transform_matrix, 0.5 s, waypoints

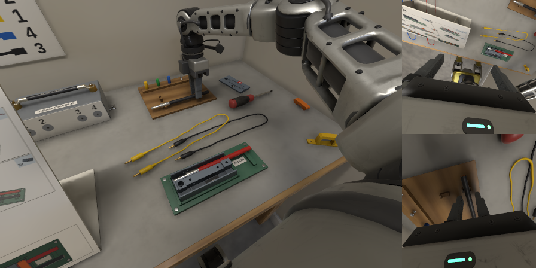R 562 -285 34, -12 1 -99, -99 5 12, 28. L 335 69 394, 0 0 -100, 0 -100 0, 110. Base. Head -30 47. Camera 109 -40 374, 59 -34 -73, -50 -86 0
right matrix: -0.047 -0.992 -0.121 0.562 -0.999 0.046 0.011 -0.285 -0.006 0.121 -0.993 0.034; gripper: 0.028
left matrix: 1.000 0.002 0.001 0.335 0.002 -1.000 -0.001 0.069 0.001 0.001 -1.000 0.394; gripper: 0.110
base: 0.000 0.000 0.000
head: -0.528 0.822

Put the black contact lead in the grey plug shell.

right matrix: -0.047 -0.992 -0.120 0.562 -0.999 0.046 0.010 -0.284 -0.005 0.120 -0.993 0.027
left matrix: 1.000 0.002 0.001 0.335 0.002 -1.000 -0.001 0.070 0.001 0.001 -1.000 0.394
head: -0.528 0.821
